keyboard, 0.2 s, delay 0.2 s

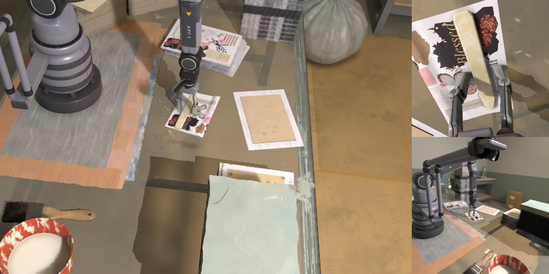R 28 1075 1007, -1 100 0, -95 -1 32, 33. Camera 1094, 6 77 64, 100 -8 0

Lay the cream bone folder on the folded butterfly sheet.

> a2 r36 s11
